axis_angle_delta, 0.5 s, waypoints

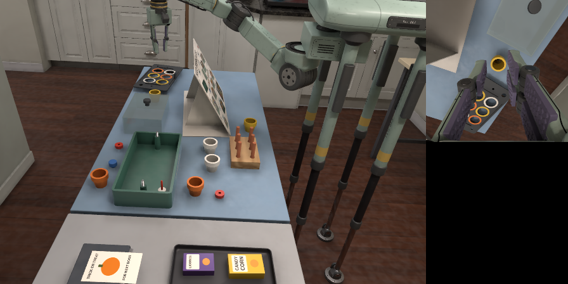R 774 -49 285, 0 0 -100, 86 52 0, 26. Base. Camera 457 1230 710, 5 -83 -55, -99 -10 5

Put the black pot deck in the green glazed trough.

position: 1.8 -16.4 -5.0; rotation: 0.00 0.00 -1.00 18.4
